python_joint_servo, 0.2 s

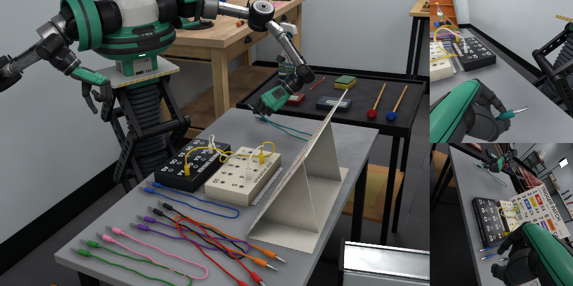R joints -12 64 28 128 94 -80 -44, 366 -295 1045, 16 -7 -98, 37 93 0, 8, tips 15 30 124, 16 63 125, 6 44 74, -10 40 66, -21 39 60. L joints 72 58 -97 69 138 -84 -67, 369 288 867, -63 -13 -76, -20 98 0, 2, tips 15 -35 124, 16 -58 125, 7 -45 63, -10 -43 56, -22 -41 51. Torso joints 312. Base. Camera 1606 -675 1550, -76 47 -46, 55 83 -7
right.servo_j([-0.203, 1.124, 0.484, 2.237, 1.638, -1.388, -0.763])
right.gripper.move(0.008)
right.move_thumb(0.015, 0.030, 0.124)
right.move_index(0.016, 0.063, 0.125)
right.move_middle(0.006, 0.044, 0.074)
right.move_ring(-0.010, 0.040, 0.066)
right.move_little(-0.021, 0.039, 0.060)
left.servo_j([1.250, 1.007, -1.701, 1.207, 2.405, -1.474, -1.176])
left.gripper.move(0.002)
left.move_thumb(0.015, -0.035, 0.124)
left.move_index(0.016, -0.058, 0.125)
left.move_middle(0.007, -0.045, 0.063)
left.move_ring(-0.010, -0.043, 0.056)
left.move_little(-0.022, -0.041, 0.051)
torso.move(0.312)
base.move(0.000, 0.000, 0.000)

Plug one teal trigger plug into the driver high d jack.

right.servo_j([-0.203, 1.125, 0.483, 2.237, 1.637, -1.387, -0.763])
right.move_thumb(0.015, 0.031, 0.124)
right.move_middle(0.005, 0.044, 0.074)
left.servo_j([1.322, 1.139, -1.660, 1.489, 2.313, -1.328, -1.094])
left.gripper.move(0.001)
left.move_thumb(0.016, -0.049, 0.119)
left.move_index(0.018, -0.044, 0.120)
left.move_ring(-0.011, -0.042, 0.056)
left.move_little(-0.021, -0.041, 0.051)
